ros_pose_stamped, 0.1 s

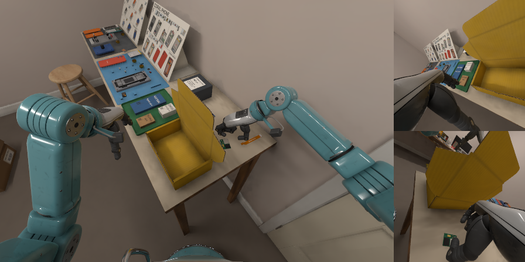R 503 -126 79, -3 1 -100, 25 97 1, 26, tips 16 18 107, 17 74 108, 6 44 74. L 426 212 187, 0 0 -100, -100 0 0, 96, tips 15 12 123, 21 -106 124, 4 -106 125. Base. Head 0 52. Camera 133 0 587, 62 0 -78, 0 -100 0
right_pose: {position: {x: 0.5030, y: -0.1256, z: 0.0793}, orientation: {x: -0.128, y: -0.992, z: -0.005, w: 0.015}}
right_gripper: {position: 0.0256}
right_thumb: {thumb_x: 0.0158, thumb_y: 0.0180, thumb_z: 0.1070}
right_index: {index_x: 0.0165, index_y: 0.0736, index_z: 0.1076}
right_middle: {middle_x: 0.0059, middle_y: 0.0437, middle_z: 0.0743}
left_pose: {position: {x: 0.4259, y: 0.2117, z: 0.1875}, orientation: {x: -0.707, y: 0.707, z: 0.000, w: 0.001}}
left_gripper: {position: 0.0960}
left_thumb: {thumb_x: 0.0151, thumb_y: 0.0120, thumb_z: 0.1231}
left_index: {index_x: 0.0212, index_y: -0.1057, index_z: 0.1242}
left_middle: {middle_x: 0.0041, middle_y: -0.1062, middle_z: 0.1253}
base: {forward: 0.0000, left: 0.0000, turn_left: 0.000}
head: {pan: -0.001, tilt: 0.900}

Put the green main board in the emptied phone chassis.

right_pose: {position: {x: 0.5241, y: -0.1206, z: 0.0564}, orientation: {x: 0.009, y: -1.000, z: -0.002, w: 0.016}}
right_gripper: {position: 0.0216}
right_thumb: {thumb_x: 0.0164, thumb_y: 0.0206, thumb_z: 0.1063}
right_index: {index_x: 0.0166, index_y: 0.0720, index_z: 0.1071}
right_middle: {middle_x: 0.0059, middle_y: 0.0442, middle_z: 0.0741}
left_pose: {position: {x: 0.4258, y: 0.2117, z: 0.1875}, orientation: {x: -0.707, y: 0.707, z: 0.000, w: 0.000}}
base: {forward: -0.0002, left: -0.0001, turn_left: 0.000}
head: {pan: 0.002, tilt: 0.898}
